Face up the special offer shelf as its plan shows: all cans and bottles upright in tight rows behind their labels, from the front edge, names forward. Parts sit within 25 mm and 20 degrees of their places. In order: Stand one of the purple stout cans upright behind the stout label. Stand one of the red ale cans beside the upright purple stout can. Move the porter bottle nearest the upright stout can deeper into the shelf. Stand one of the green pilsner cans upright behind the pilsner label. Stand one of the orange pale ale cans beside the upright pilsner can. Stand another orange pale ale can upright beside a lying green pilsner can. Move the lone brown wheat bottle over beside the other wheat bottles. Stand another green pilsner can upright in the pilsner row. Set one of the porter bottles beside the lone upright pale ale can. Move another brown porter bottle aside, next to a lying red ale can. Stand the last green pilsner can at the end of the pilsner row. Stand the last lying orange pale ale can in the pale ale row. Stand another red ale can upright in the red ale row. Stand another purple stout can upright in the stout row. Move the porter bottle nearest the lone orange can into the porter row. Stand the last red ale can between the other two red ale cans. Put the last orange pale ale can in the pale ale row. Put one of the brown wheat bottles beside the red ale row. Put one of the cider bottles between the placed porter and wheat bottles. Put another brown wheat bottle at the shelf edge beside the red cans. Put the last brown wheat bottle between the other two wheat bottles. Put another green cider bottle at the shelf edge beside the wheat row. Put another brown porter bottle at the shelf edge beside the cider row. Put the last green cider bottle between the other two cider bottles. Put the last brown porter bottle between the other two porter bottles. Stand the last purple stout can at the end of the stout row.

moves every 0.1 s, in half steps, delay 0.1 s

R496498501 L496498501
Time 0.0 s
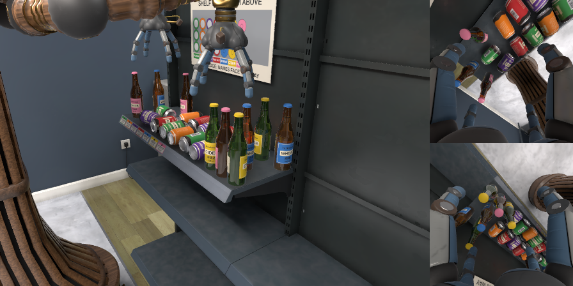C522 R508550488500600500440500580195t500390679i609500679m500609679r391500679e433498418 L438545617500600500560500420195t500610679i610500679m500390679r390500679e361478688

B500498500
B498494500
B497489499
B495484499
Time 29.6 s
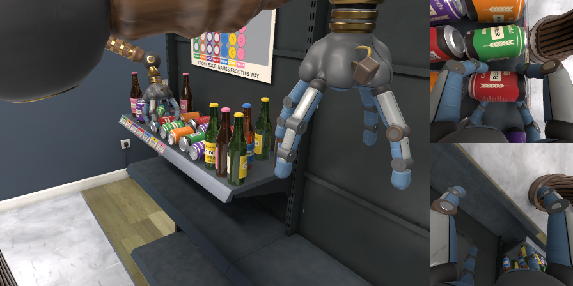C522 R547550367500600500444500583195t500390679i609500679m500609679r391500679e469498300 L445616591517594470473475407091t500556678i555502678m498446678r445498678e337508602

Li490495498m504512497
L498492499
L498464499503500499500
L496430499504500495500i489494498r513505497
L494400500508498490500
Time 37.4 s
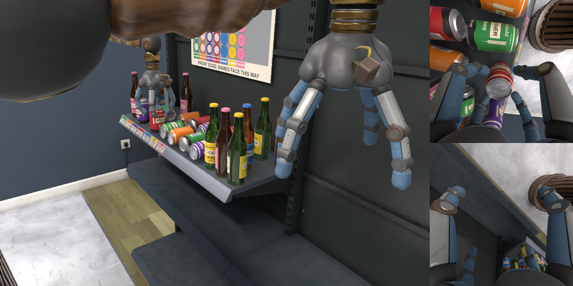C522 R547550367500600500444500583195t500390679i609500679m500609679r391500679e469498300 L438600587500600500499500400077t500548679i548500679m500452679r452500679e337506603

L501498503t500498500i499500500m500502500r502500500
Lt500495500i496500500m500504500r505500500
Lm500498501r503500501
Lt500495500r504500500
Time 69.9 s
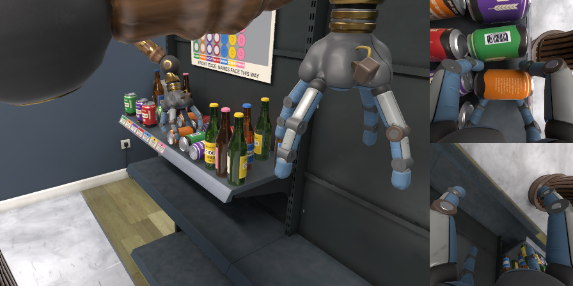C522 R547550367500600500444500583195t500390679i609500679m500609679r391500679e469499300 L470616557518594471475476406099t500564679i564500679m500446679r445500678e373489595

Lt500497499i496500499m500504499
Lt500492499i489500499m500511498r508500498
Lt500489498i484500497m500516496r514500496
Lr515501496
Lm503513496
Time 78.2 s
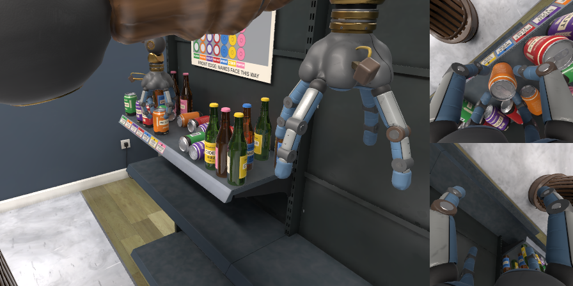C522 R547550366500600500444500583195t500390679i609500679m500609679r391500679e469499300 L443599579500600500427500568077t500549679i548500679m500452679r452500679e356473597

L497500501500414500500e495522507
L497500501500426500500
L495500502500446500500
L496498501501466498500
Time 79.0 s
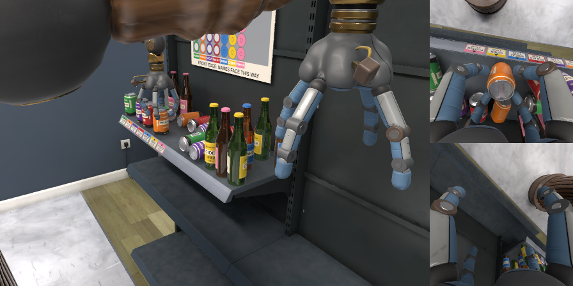C522 R547550366500600500444500583195t500390679i609500679m500609679r391500679e469499300 L443599579500600500400500503077t500549679i548500679m500452679r452500679e356474597

L499500502t500496500i496500500m500504500r504500500
L503500503t500496499i494500499m500505499r506500499
Lt500487496i480500494m500519494r519500494
Lt500497500i496500500m500503500r503500500
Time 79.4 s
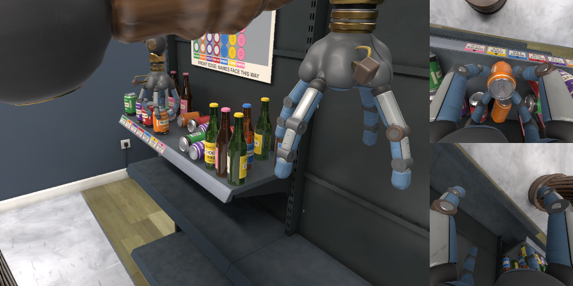C522 R547550367500600500444500583195t500390679i609500679m500609679r391500679e469499300 L444600580500600500400500503070t500545678i544500678m500456678r456500678e356474597

Lt500502501i503500501m500501501r497500501
Lt500493498i488500496m500510497r512500496
L497500501t500481492i471500487m500527488r529500487
L497496501t500472487i460500478m500538479r540500479
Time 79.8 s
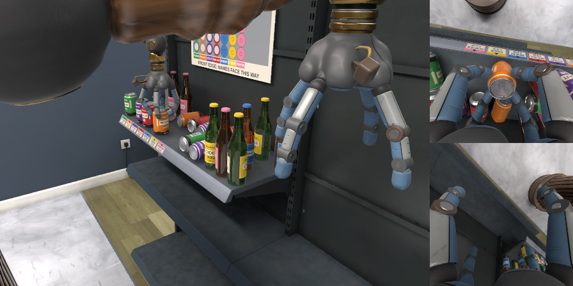C522 R547550367500600500444500583195t500390679i609500679m500609679r391500679e469499300 L444600580500600500400500503062t500542678i540500678m500461677r459500678e356474597

L497478501e501486496
L496458501
L488450498500504500500e478488501
L479452495500510500500e466504507
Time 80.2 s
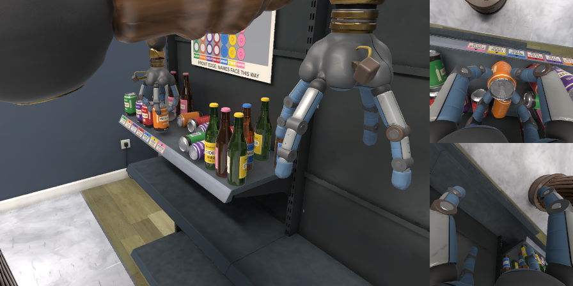C522 R547550367500600500444500583195t500390679i609500679m500609679r391500679e469499300 L444594580500600500400500503059t500540677i539500677m500462677r460500677e355471597

L463470498500520500500
L447488501500528500500
L431498510498540499500
L416498522498550499500e423498503
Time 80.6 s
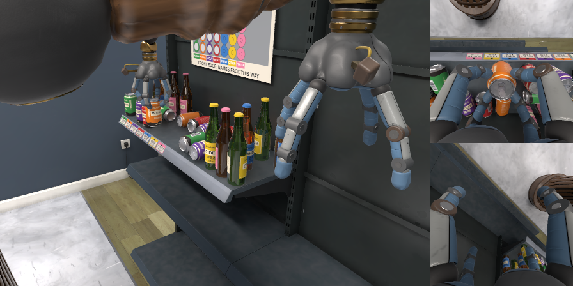C522 R547550367500600500444500583195t500390679i609500679m500609679r391500679e469499300 L435589580500600501402500522059t500540677i539500677m500462677r460500677e345470598

L402498538500560500500e414496498
L397498553500568500500e402504496
L404498564499566502500e392536499
L415498570499564502500
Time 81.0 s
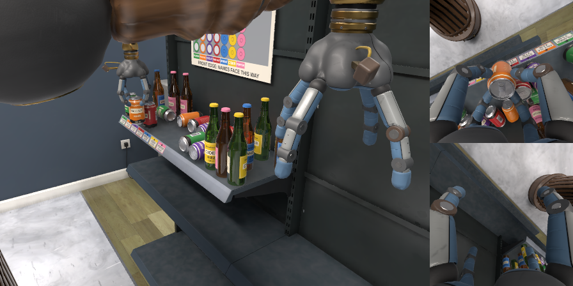C522 R547550367500600500444500583195t500390679i609500679m500609679r391500679e469499300 L414589589501600500424500564059t500540677i539500677m500462677r460500677e324470598

L427500576500562500500e422536492
L440498583502562501500e432550494
L452498589502562501500e451546496
L471498596502562501500e481530500
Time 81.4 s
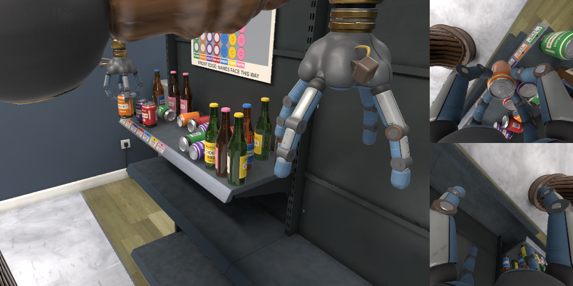C522 R547550367500600500444500583195t500390679i609500679m500609679r391500679e469499300 L399589607500600500463501593059t500540677i539500677m500462677r460500677e303480596

L490496596502560501500e513518506
L514498587502556501500e531522513
L532496572502550501500e549518517
L537498551502540501500e554514516
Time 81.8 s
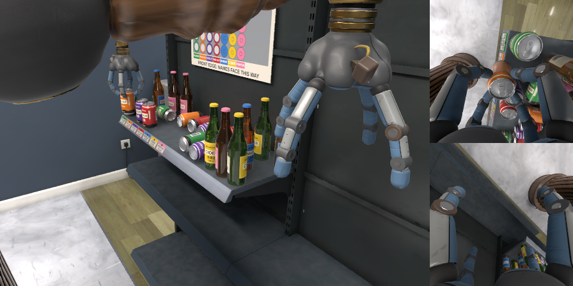C522 R547550367500600500444500583195t500390679i609500679m500609679r391500679e469499300 L399589628500600499507501600059t500540677i539500677m500462677r460500677e303486597

L535504533503530499500
L523522519503518499500
L512538508503510499500
L504540501
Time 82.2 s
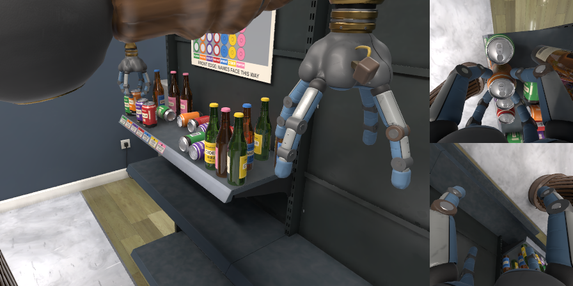C522 R547550367500600500444500583195t500390679i609500679m500609679r391500679e469499300 L406593635500600499527501596059t500540677i539500677m500462677r460500677e311491600

L501532498e511518504
L499516497e514504503
L499504497t500482492i472500487m500526488r528500487e510498501
Lt500495498i491500497m500508497r509500497e502506501
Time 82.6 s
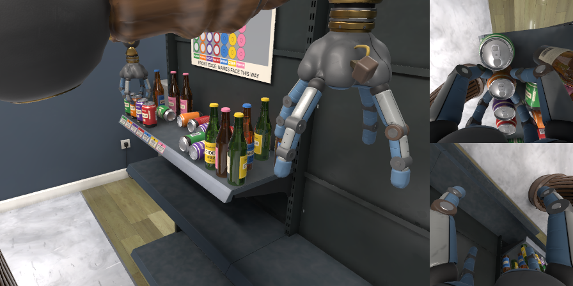C522 R547550367500600500444500583195t500390679i609500679m500609679r391500679e469499300 L406600635500600500528500596059t500540677i539500677m500462677r460500677e313495600

L498498499t500501500i501500500m500499500r499500500
Lt500501500i501500500m500499500r499500500
Lt500501500i501500500
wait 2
L498462499t500503500i502500500m500498500r498500500
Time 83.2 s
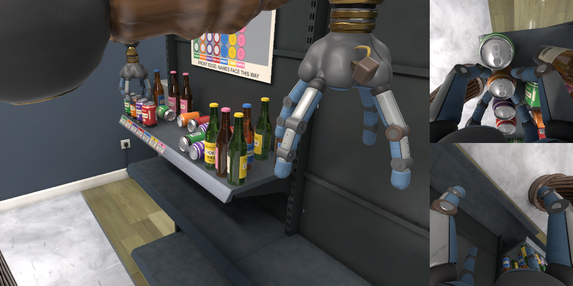C522 R547550367500600500444500583195t500390679i609500679m500609679r391500679e469499300 L406600635500600500528500596064t500543678i542500678m500459678r458500678e313495600

L499424497t500511500i512500500m500488500r489500500e499454496
L503410492t500517501i518500501m500481501r482500501
L512418485t500517501i519500501m500480501r481500501
L522450478499498502500
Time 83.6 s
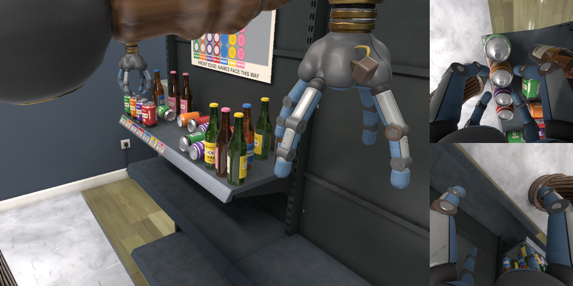C522 R547550367500600500444500583195t500390679i609500679m500609679r391500679e469499300 L407587634501600500528500596084t500553678i551500678m500450678r449500678e312487599

L533484471e534488505
L545500463500498500500e544490507
L552502454502498501500
L562500443502498501500
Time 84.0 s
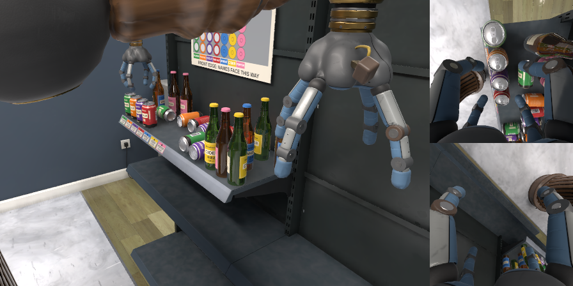C522 R547550367500600500444500583195t500390679i609500679m500609679r391500679e469499300 L414580628500600501526500596107t500563679i563500679m500437679r437500679e317483600

L572498434502496501500e569500507
L582498427501496503500e583498505
L591498419501496503500e599500502
L600500414502496501500e604504498
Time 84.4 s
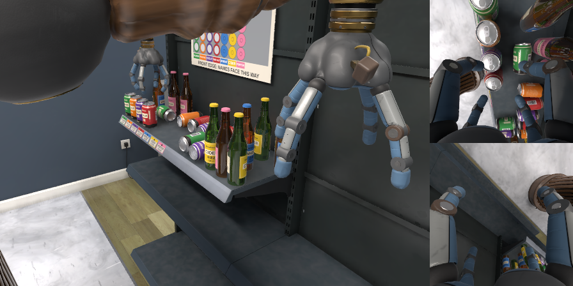C522 R547550367500600500444500583195t500390679i609500679m500609679r391500679e469499300 L431580614498600502524498597107t500563679i563500679m500437679r437500679e331482601

L603500409502496501500e611504492
L604498407502496501500e617508485
L603498409502496501500e620508478
L603498409502496501500e620508470
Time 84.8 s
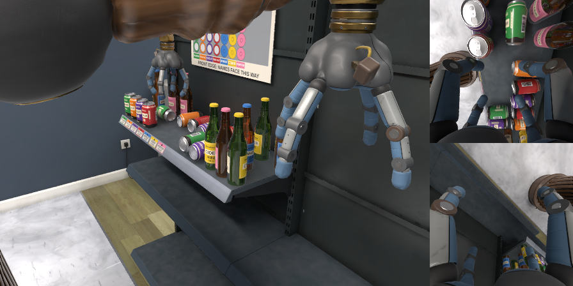C522 R547550367500600500444500583195t500390679i609500679m500609679r391500679e469499300 L454580594497600504520497598107t500563679i563500679m500437679r437500679e355482599

L603498409502494501500e619512463
L603498411e619516454
L603498411503496499500e618514446
L601498410503496499500e615514438
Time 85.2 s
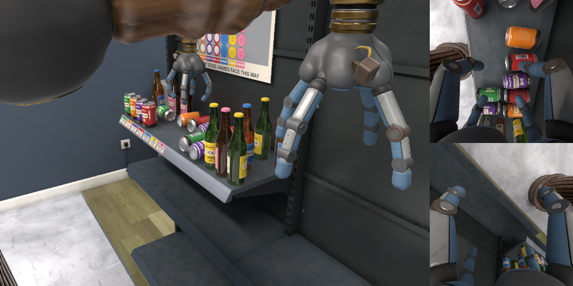C522 R547550367500600500444500583195t500390679i609500679m500609679r391500679e469499300 L478580574495600505517496598107t500563679i563500679m500437679r437500679e382484591

L598498411503496499500e613520431
L594498418503496499500e606524426
L586498424503496499500e596522423
L574498432503496499500e583518425
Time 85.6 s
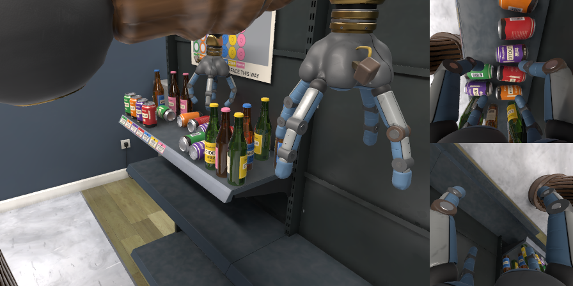C522 R547550367500600500444500583195t500390679i609500679m500609679r391500679e469498300 L501580554494600506513495599107t500563679i563500679m500437679r437500679e406487576

L564498442503498499500e572516427
L554498453503498499500
L546500459
L534500467501498498500
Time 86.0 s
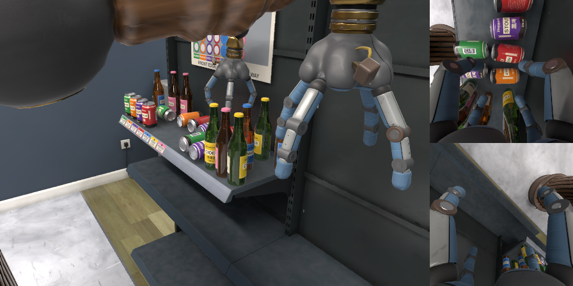C522 R547550367500600500444500583195t500390679i609500679m500609679r391500679e469499300 L517580540493599507511493599107t500563679i563500679m500437679r437500679e422491561

L525506477
L515530486
L505558491501500498500e522536474
L499574497e513540481
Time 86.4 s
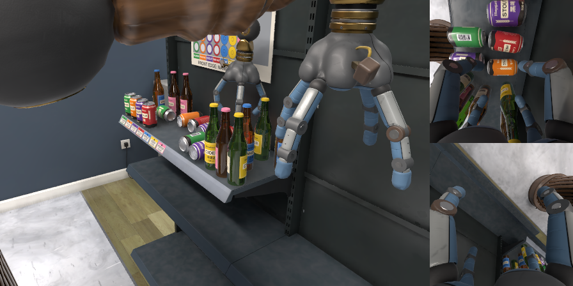C522 R547550367500600500444500583195t500390679i609500679m500609679r391500679e469499300 L524584535493599508510493599107t500563679i563500679m500437679r437500679e428495553

L498572499e513548481
L496552501e509536486
L496526501
L496506501
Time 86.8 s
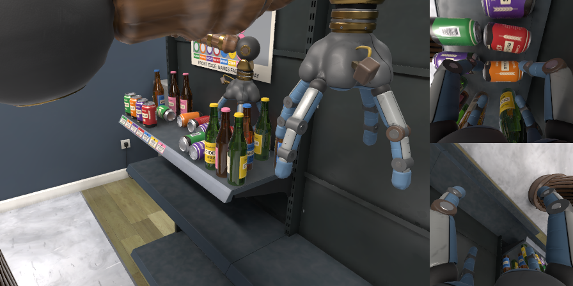C522 R547550367500600500444500583195t500390679i609500679m500609679r391500679e469498300 L525599534493599508510493599107t500563679i563500679m500437679r437500679e430503551

hold
hold
hold
hold
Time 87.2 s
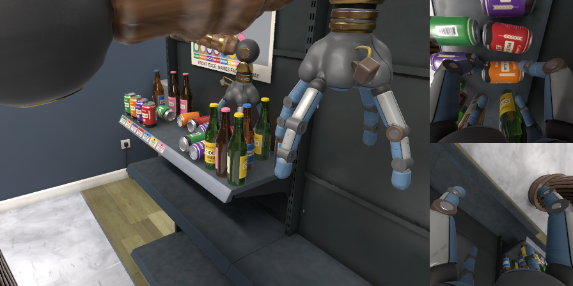C522 R547550367500600500444500583195t500390679i609500679m500609679r391500679e469499300 L525600534493599508510493599107t500563679i563500679m500437679r437500679e430503551

hold
hold
L494496500
hold
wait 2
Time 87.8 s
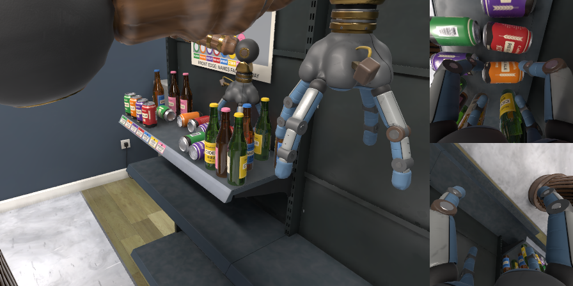C522 R547550367500600500444500583195t500390679i609500679m500609679r391500679e469499300 L524600534493599508510493599107t500563679i563500679m500437679r437500679e429503551

L496514501
L495532502
L492552506
L491562507t500497500i497500500m500502500r503500500
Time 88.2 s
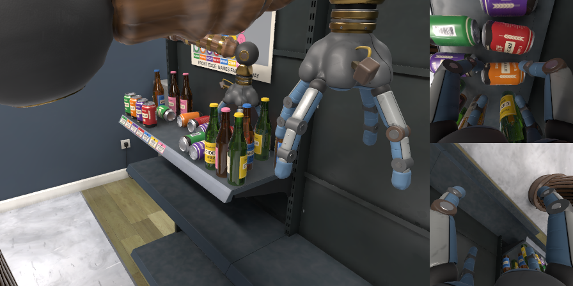C522 R547550367500600500444500583195t500390679i609500679m500609679r391500679e469499300 L524603534493599508510493599107t500563679i563500679m500437679r437500679e429506551

L492554506t500492500i491500500m500508500r508500500e508532482
L492536504t500495500i495500500m500505500r505500500e507524486
L495516502t500499500i495500500m500505500r505500500e506516487
Lt500498500m501502500
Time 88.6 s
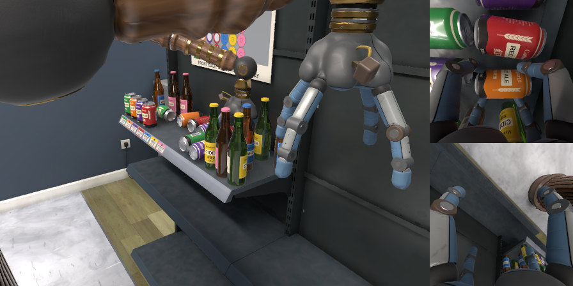C522 R547550367500600500444500583195t500390679i609500679m500609679r391500679e469498300 L523615536493599508510493599098t500559679i558500679m500441679r441500679e430512550

Lt500494499i491500498m501507499r508501499
L496498501t500489498i486499496m501513497r513501497
Lt500489497i484499496m501515496r515501496
Li487498497
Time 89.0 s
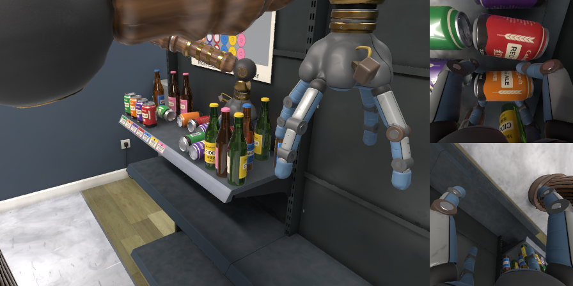C522 R547550367500600500444500583195t500390679i609500679m500609679r391500679e469499300 L523616536493599508510493599095t500557679i555501678m499443679r443499679e430512550

Lm503513497r514503497
Li488496497r513504497
Lr513505497
L496492499
L496472501
L495446502501500498500i488495497m504513497r513506497
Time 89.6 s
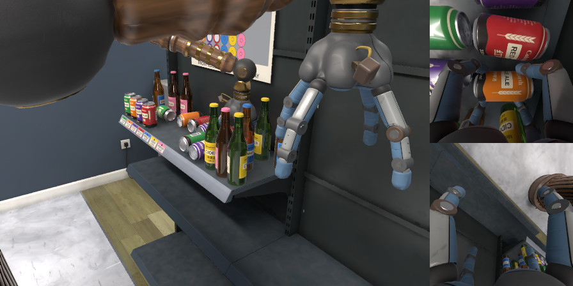C522 R547550367500600500444500583195t500390679i609500679m500609679r391500679e469499300 L523616535493599508510493599092t500556678i554502678m498444678r445498678e430512550

L486420504504500495500
L477400505508502490500e478430539
L466402507510502484500i488494497m505512497r513507497e464422549
L456418510513502481500e455424550
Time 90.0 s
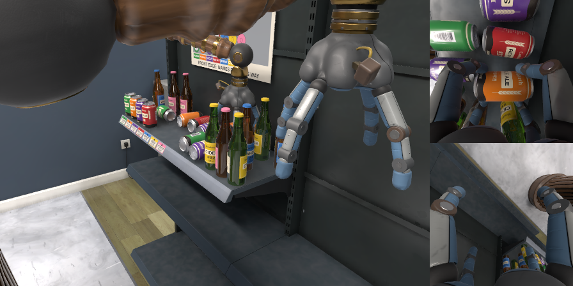C522 R547550367500600500444500583195t500390679i609500679m500609679r391500679e468498300 L521600536498599511510489599092t500556678i554502678m498444678r445498678e425501557

L448448516515502475500e448438552
L444470516518504472500e445446549
L435490518521504471500i488493497m506513498r513508497e448452541
L432496519522504467500
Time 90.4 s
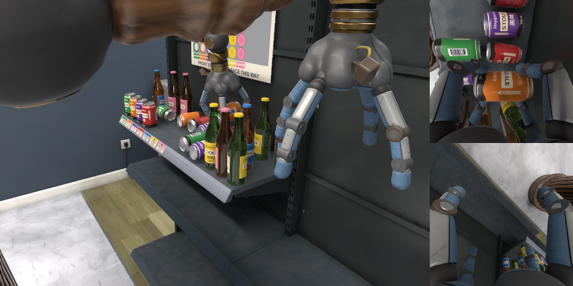C522 R547550367500600500444500583195t500390679i609500679m500609679r391500679e469499300 L511588540517596524509475596092t500556678i554501678m498444678r445498678e412485570

L428500519523506465500
L426500519523506465500i488493497m507513497r513509497
L425500521523504465500
L428502519523504465500
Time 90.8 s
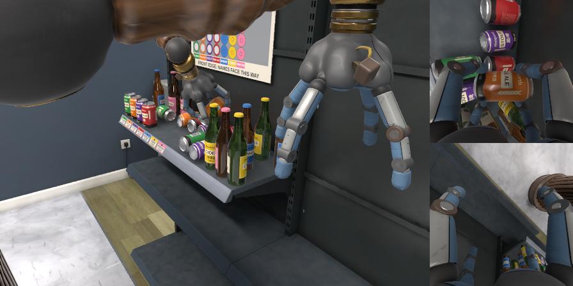C522 R547550367500600500444500583195t500390679i609500679m500609679r391500679e469499300 L497587544542582538503456590092t500555678i554501678m498444678r445498678e400478579

L430502520525504464500
L431502521525504464500i488492497r513510496e478546522
L431502521523504464500e481550519
L434502520523504464500
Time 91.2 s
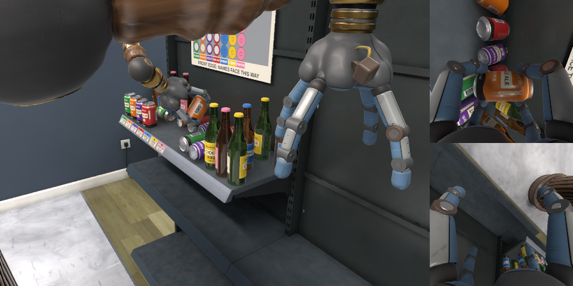C522 R547550367500600500444500583195t500390679i609500679m500609679r391500679e469499300 L482587549563560549492442581092t500556678i554501678m498444678r445498678e392484586

L438502519523504465500e476576519
L444502516521504469500i488491497m508513497r513510497e464590524
L452504515517502474500e459588520
L462508512514502479500e456580517
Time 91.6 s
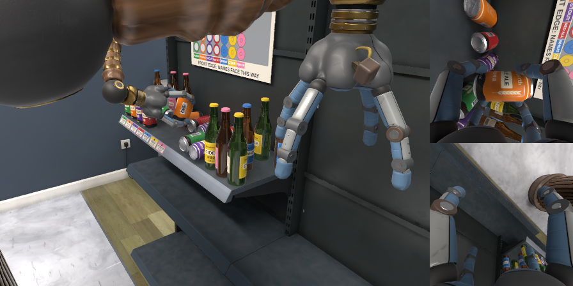C522 R547550367500600500444500583195t500390679i609500679m500609679r391500679e469499300 L470587554577533554479433571092t500555678i554501678m498444678r445498678e385499591

L474528508509500486500e454592512
L484548503507500492500e447606507
L491564501m509513496e442610501
L495566502e444598496
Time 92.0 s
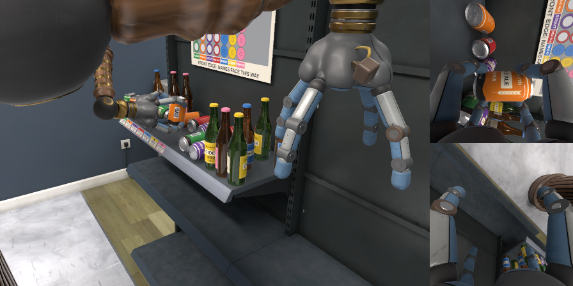C522 R547550367500600500444500583195t500390679i609500679m500609679r391500679e469499300 L464593555580520556472431566092t500555678i554501678m498444678r445498678e373520594

L496548501e458570494
L496520501e474536495
L498504499e488514498
Le498502499
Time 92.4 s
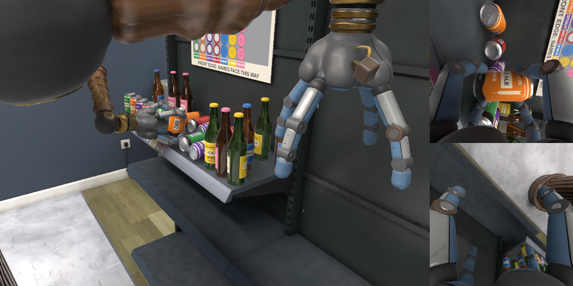C522 R547550367500600500444500583195t500390679i609500679m500609679r391500679e469499300 L464604555581519556471430566092t500555678i554501678m499444678r445498678e364535593

hold
hold
L496508501e492514497
L494518500e483528494
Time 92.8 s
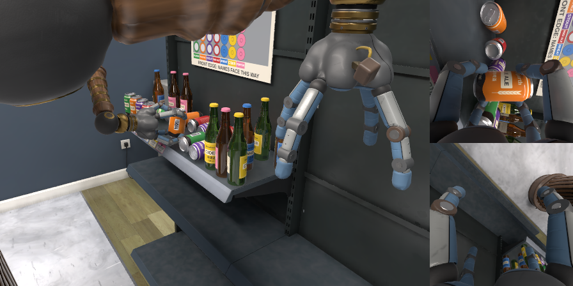C522 R547550367500600500444500583195t500390679i609500679m500609679r391500679e469499300 L464604555581520556471430566092t500555678i554501678m499444678r445498678e363536593

L492522499501500498500e479534493
L492522499t500494499i491496498m504510498r510507498e481530493
L494514498t500498500i497498500m502503500r503503500e489518496
Lt500501500i501500500m500499500r499500500
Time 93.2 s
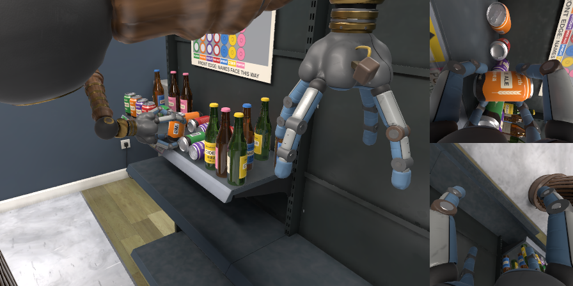C522 R547550367500600500444500583195t500390679i609500679m500609679r391500679e469499300 L463609555581519556471430566092t500555678i554501678m499444678r445498678e359543592

Lt500501500i501499500m500499500r499500500
Lt500502500i502499500m500498500r498501500
hold
Lt500502500i501499500m500498500r498502500
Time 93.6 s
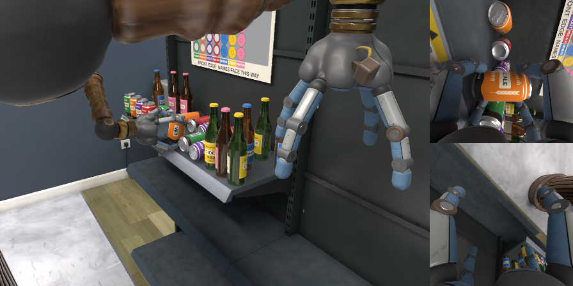C522 R547550367500600500444500583195t500390679i609500679m500609679r391500679e469499300 L463610555581519556471430566096t500557678i557501679m498442679r443497679e359543592

L497496501t500505500i506499500m501495500r494502500
L497494501t500505500m501496500
L497492501496500505500
L497490501492500512500
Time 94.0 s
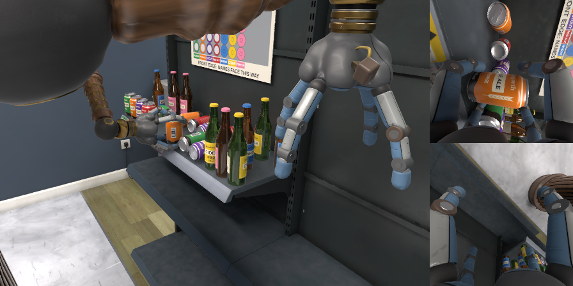C522 R547550367500600500444500583195t500390679i609500679m500609679r391500679e469499300 L463609555581519556471430566104t500562678i561500679m499438679r438499679e359543592

L496486501485500520500m501499500
L496486501479500529500
L496484501476500534500
L497482501474500540500t500501500
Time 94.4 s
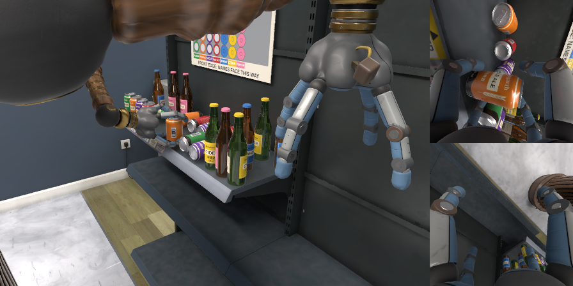C522 R547550367500600500444500583195t500390679i609500679m500609679r391500679e469499300 L463607555576537553481434573107t500563678i563500679m500437678r437499679e357535595

L498482499471500541500e484452516
L498482499470500543500e468492508
L497482501470500543500e469512504
L497482501469500542500e485528495
